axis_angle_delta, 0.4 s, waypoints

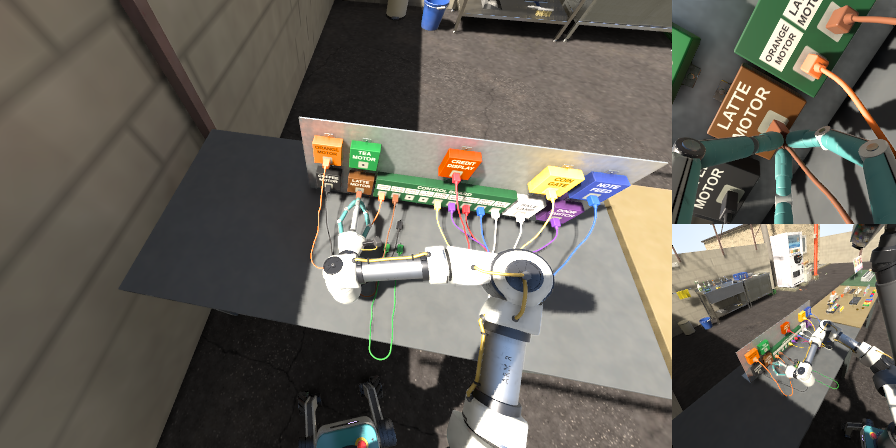R 818 -162 70, 92 -34 -17, -16 5 -98, 5, tips 0 -8 200, 8 5 200, -9 5 199. Base. Camera 406 -16 746, 45 -8 -89, -18 -98 0

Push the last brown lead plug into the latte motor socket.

position: 0.3 0.0 0.6; gripper: 0.0; thumb: 0.0 1.0 -0.4; index: -1.3 -0.8 -0.6; middle: 1.2 -0.7 -0.5
base: 0.0 0.0 0.0
